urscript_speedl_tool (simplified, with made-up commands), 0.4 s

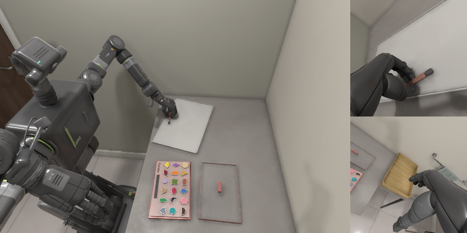R -235 520 250, 0 100 0, 98 0 -19, 96, tips 15 -12 123, 21 106 124, 4 106 125, -13 107 122, -28 104 102. L -74 1000 1028, 0 100 0, -100 0 7, 8, tips 15 -35 124, 24 -58 125, 7 -58 125, -10 -40 61, -21 -39 55. Base. Camera 1019, -3 70 71, 100 4 0

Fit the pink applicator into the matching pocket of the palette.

right: speedl(in_tool([0.000, 0.000, 0.000, 0.00, 0.00, 0.00]), a=5)
right: rq_move(0)
right: set_thumb([0.000, 0.000, 0.000])
right: set_index([0.000, 0.000, 0.000])
right: set_middle([0.000, 0.000, 0.000])
right: set_ring([0.000, 0.000, 0.000])
right: set_little([0.000, 0.000, 0.000])
left: speedl(in_tool([0.001, -0.001, -0.017, 0.00, 0.00, 0.00]), a=5)
left: rq_move(255)
left: set_thumb([0.000, 0.000, 0.000])
left: set_index([0.000, 0.000, 0.000])
left: set_middle([0.000, 0.000, 0.000])
left: set_ring([0.000, -0.002, -0.003])
left: set_little([-0.001, -0.003, -0.003])
set_base([0.000, 0.000, 0.000])
